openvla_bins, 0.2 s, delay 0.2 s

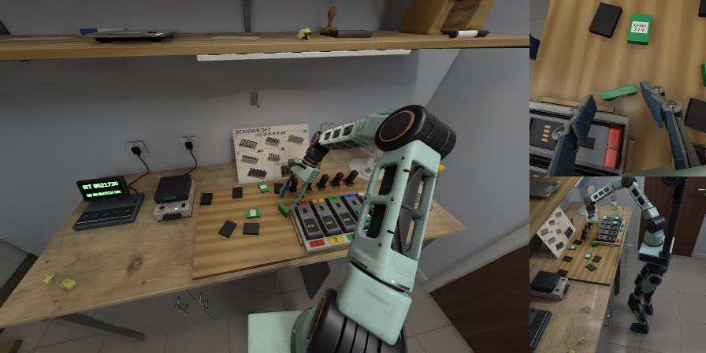R 101 101 777, -42 83 37, -54 -56 63, 69. Base. Camera 703, 0 -75 -67

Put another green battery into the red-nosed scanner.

127 139 137 128 127 127 127 128 128 128
